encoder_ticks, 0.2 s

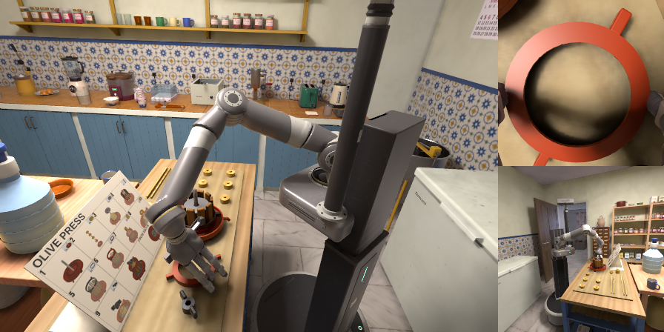R joints -40 66 55 95 -84 84 -102, 199 498 38, 6 -25 -97, -96 -27 1, 139, tips 0 -85 176, 30 104 172, 0 77 178, -30 106 171. Torso joints 808. Base. Camera -356 738 758, 66 -56 -49, -63 -77 3
1592,2797,2673,3131,1092,2999,886,139,0,-85,176,30,104,172,0,77,178,-30,106,171,808,0,0,2048

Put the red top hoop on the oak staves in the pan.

1596,2776,2681,3136,1102,3012,876,124,0,-63,181,30,99,174,0,41,180,-30,102,173,808,0,0,2048
